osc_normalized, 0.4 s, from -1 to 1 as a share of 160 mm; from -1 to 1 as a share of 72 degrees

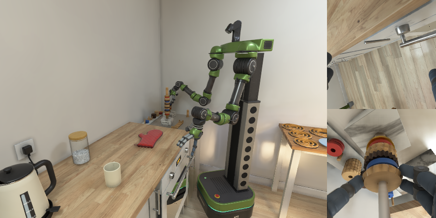R 461 -536 1027, 35 19 -92, -47 88 1, 45, tips 0 -31 145, 12 31 146, -12 31 147. L 583 464 982, 61 29 -74, -66 -32 -68, 126, tips 0 75 145, 12 -74 147, -12 -74 147. Base. Camera 894 1369 1513, -18 -94 -28, -98 19 -1

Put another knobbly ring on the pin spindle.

[0.000, -0.003, -0.002, 0.000, 0.000, 0.000, 0.15, 0.000, -0.031, 0.002, 0.000, 0.032, 0.001, 0.000, 0.028, 0.001, 0.000, 0.000, 0.000, 0.000, 0.000, 0.000, -1.00, 0.000, 0.000, 0.000, 0.000, 0.000, 0.000, 0.000, 0.000, 0.000, 0.000, 0.000, 0.000]
